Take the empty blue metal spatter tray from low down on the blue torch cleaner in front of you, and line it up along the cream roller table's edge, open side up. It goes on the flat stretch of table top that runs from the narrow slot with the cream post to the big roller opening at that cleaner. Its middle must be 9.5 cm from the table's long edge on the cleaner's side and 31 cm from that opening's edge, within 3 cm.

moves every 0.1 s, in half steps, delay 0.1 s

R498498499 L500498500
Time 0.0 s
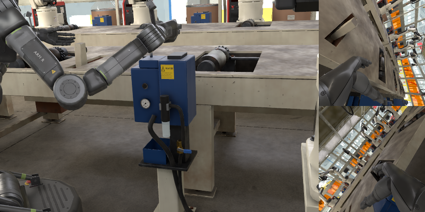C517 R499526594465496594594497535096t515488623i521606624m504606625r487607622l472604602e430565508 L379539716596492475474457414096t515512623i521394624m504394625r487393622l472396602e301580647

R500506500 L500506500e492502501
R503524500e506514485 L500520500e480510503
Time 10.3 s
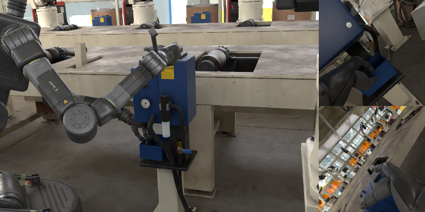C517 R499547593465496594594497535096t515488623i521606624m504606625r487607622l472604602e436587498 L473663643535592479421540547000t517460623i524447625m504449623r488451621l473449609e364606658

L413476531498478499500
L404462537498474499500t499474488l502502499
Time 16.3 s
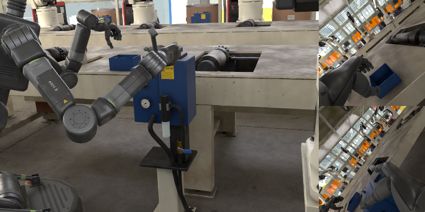C517 R499547593465496594594497535096t515488623i521606624m504606625r487607622l472604602e436587498 L440554711522590537454543422058t515490624i521417625m504417625r488416622l473414609e381589677

hold
hold
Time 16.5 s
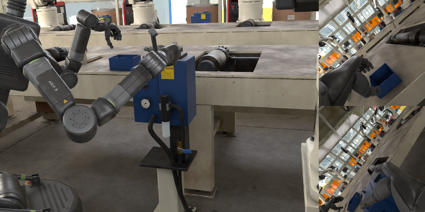C517 R499547593465496594594497535096t515488623i521606624m504606625r487607622l472604602e436587498 L440554711522590537454543422058t515490624i521417625m504417625r488416622l473414609e381589677

hold
hold
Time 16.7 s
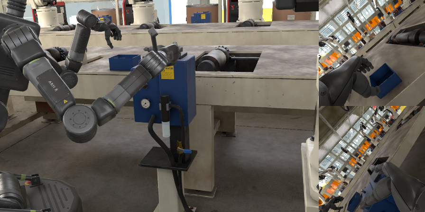C517 R499547593465496594594497535096t515488623i521606624m504606625r487607622l472604602e436587498 L440554711522590537454543422058t515490624i521417625m504417625r488416622l473414609e381589677

hold
hold
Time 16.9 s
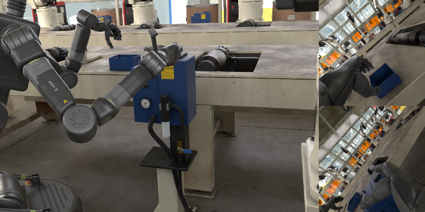C517 R499547593465496594594497535096t515488623i521606624m504606625r487607622l472604602e436587498 L440554711522590537454543422058t515490624i521417625m504417625r488416622l473414609e381589677

done
